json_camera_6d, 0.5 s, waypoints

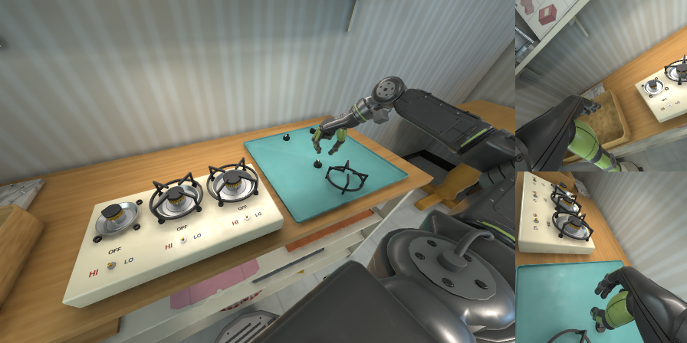R 231 -73 587, -2 75 66, -92 -27 27, 23, tips 15 28 125, 23 66 125, 6 66 125, -10 40 66, -21 39 60. L -478 83 17, 0 73 68, 52 58 -62, 96, tips 15 12 123, 21 -106 124, 4 -106 125, -13 -107 122, -28 -104 102. Base. Head -32 43. Camera 1362, 0 -73 -68
{"right": {"position": [0.231, -0.073, 0.587], "rotation": [-0.379, 0.605, -0.700, -0.925, -0.265, 0.272], "gripper": 0.023, "thumb": [0.015, 0.028, 0.125], "index": [0.023, 0.066, 0.125], "middle": [0.006, 0.066, 0.125], "ring": [-0.010, 0.040, 0.066], "little": [-0.021, 0.039, 0.060]}, "left": {"position": [-0.478, 0.083, 0.017], "rotation": [0.852, -0.358, 0.382, 0.523, 0.581, -0.624], "gripper": 0.096, "thumb": [0.015, 0.012, 0.123], "index": [0.021, -0.106, 0.124], "middle": [0.004, -0.106, 0.125], "ring": [-0.013, -0.107, 0.122], "little": [-0.028, -0.104, 0.102]}, "base": [0.000, 0.000, 0.000], "head": [-0.550, 0.750]}

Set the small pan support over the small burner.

{"right": {"position": [0.344, -0.060, 0.641], "rotation": [-0.375, 0.629, -0.681, -0.927, -0.252, 0.278], "gripper": 0.023, "thumb": [0.015, 0.028, 0.125], "index": [0.024, 0.066, 0.126], "middle": [0.006, 0.066, 0.126], "ring": [-0.010, 0.040, 0.066], "little": [-0.021, 0.039, 0.059]}, "left": {"position": [-0.478, 0.083, 0.017], "rotation": [0.852, -0.357, 0.382, 0.523, 0.580, -0.624], "gripper": 0.096, "thumb": [0.015, 0.012, 0.123], "index": [0.021, -0.106, 0.124], "middle": [0.004, -0.106, 0.125], "ring": [-0.013, -0.107, 0.122], "little": [-0.028, -0.104, 0.102]}, "base": [0.000, 0.000, 0.000], "head": [-0.550, 0.750]}
